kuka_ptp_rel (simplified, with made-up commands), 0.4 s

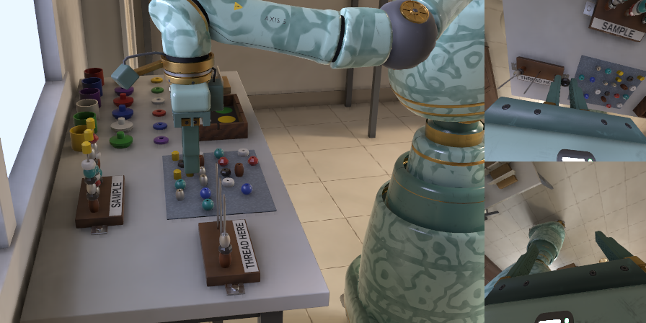R joints 2 120 20 136 -88 91 -157, 334 -307 276, 0 0 -100, 0 -100 0, 110. L joints 66 51 -37 62 103 -126 50, 555 506 118, 1 0 -100, 12 -99 0, 17. Torso joints 282. Camera 501 1329 520, -2 -90 -44, -100 2 -1

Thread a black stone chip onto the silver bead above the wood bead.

L: PTP_REL {A1 2.67, A2 6.01, A3 2.96, A4 -7.21, A5 1.32, A6 -2.57, A7 -10.50}
L: GRIP(0.2)
